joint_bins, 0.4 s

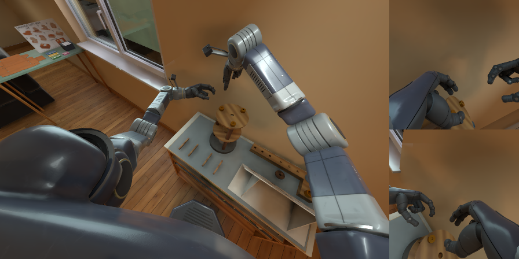R joints -9 83 -57 56 38 -85 42, 624 105 476, -1 0 -100, 98 20 -1, 37, tips 15 21 124, 24 73 126, 6 72 126, -10 40 66, -22 39 59. L joints 28 53 -29 26 116 -80 -13, 642 176 377, -21 -98 1, -98 21 0, 44, tips 14 -17 124, 24 -76 125, 6 -76 126, -10 -41 66, -21 -39 59. Torso joints 770. Base. Head 23 55. Camera 106 38 840, 52 22 -82, 39 -92 0

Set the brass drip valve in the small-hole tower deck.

124 129 128 120 128 131 126 98 128 128 128 128 128 128 128 128 128 128 128 128 128 128 128 125 133 129 115 130 124 122 116 128 128 128 128 128 128 128 128 128 128 128 128 128 128 128 128 111 62 155 128 128
